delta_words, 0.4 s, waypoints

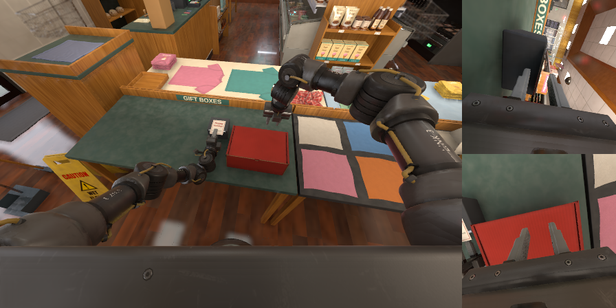R 200 516 556, 5 96 29, 98 0 -18, 35. L -86 646 605, 13 7 99, 1 -100 7, 32. Base. Head 0 54. Camera 1521, 0 81 58, 100 0 0

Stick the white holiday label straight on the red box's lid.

R right 0 L right 0 tipaway 0 close 10 B500500500 E500500
